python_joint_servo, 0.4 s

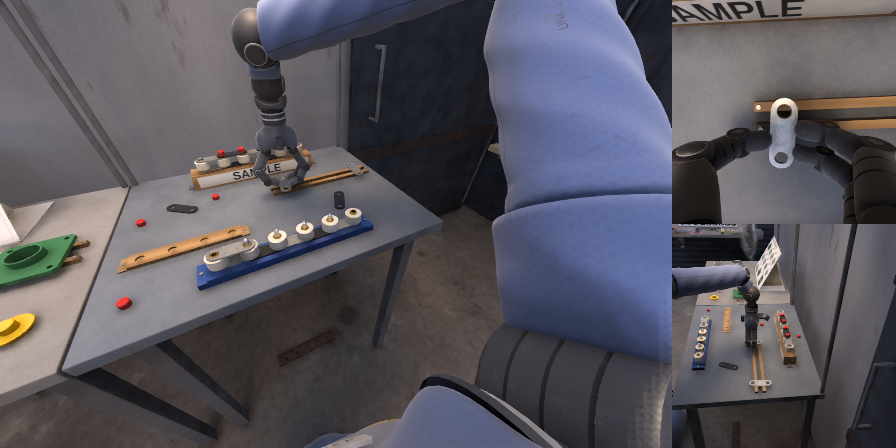R joints 132 29 -125 104 -69 32 -105, 755 -162 35, 0 0 -100, -9 -100 0, 24, tips 0 -25 159, 15 21 160, -15 21 160. Torso joints 408. Base. Camera 133 -41 383, 69 -33 -64, -43 -90 0
arm.servo_j([2.312, 0.499, -2.184, 1.815, -1.209, 0.560, -1.837])
arm.gripper.move(0.024)
arm.move_thumb(0.000, -0.025, 0.159)
arm.move_index(0.015, 0.021, 0.160)
arm.move_middle(-0.015, 0.021, 0.160)
torso.move(0.408)
base.move(0.000, 0.000, 0.000)

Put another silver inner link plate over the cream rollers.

arm.servo_j([2.342, 0.549, -2.069, 1.978, -1.261, 0.555, -1.264])
arm.gripper.move(0.009)
arm.move_thumb(0.000, -0.017, 0.155)
arm.move_index(0.015, 0.015, 0.157)
arm.move_middle(-0.015, 0.015, 0.157)
torso.move(0.409)
